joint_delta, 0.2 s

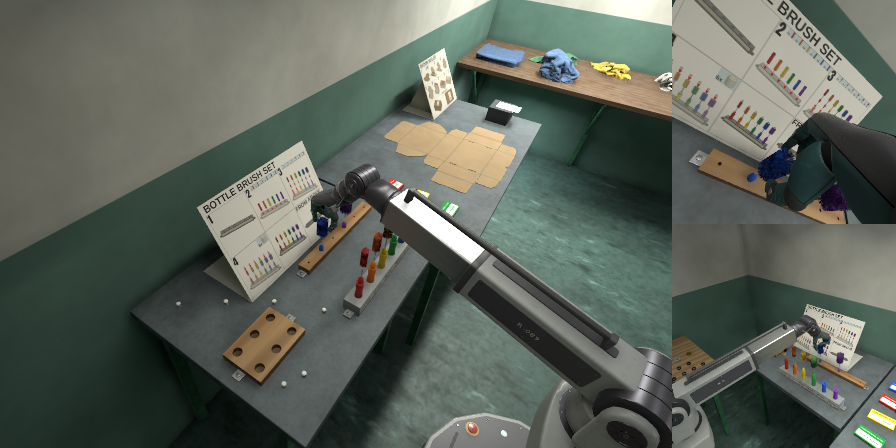R joints 9 99 203 1 -63 -2, 826 -105 134, -1 0 -100, 99 -13 -1, 24, tips 15 18 122, 16 79 123, 6 36 87, -9 31 78, -18 32 70. Torso joints 503. Base. Camera 353 583 874, 39 -64 -66, -82 -57 6

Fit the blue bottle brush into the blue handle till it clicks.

R500500501500500500503t500496500i500498500m500500500r500500499l501500500 B500500500
